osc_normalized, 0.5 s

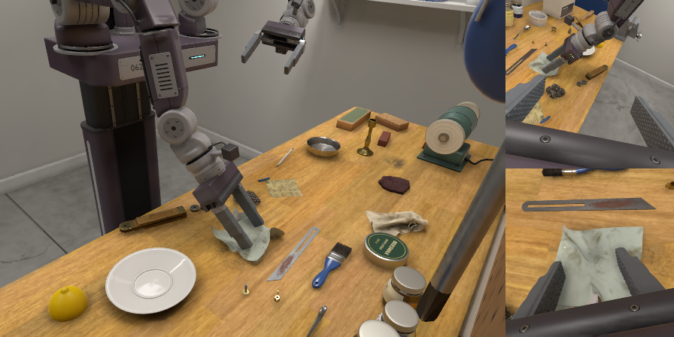R 599 -173 918, 58 22 -79, 35 -94 0, 66. L 382 124 1180, 21 -87 -44, -96 -27 8, 110. Camera 949 -641 1395, -53 69 -49, 77 63 6

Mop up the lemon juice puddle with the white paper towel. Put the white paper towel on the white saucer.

[0.031, -0.082, 0.000, 0.000, 0.000, 0.000, -0.21, 0.000, 0.000, 0.000, 0.000, 0.000, 0.000, -1.00]
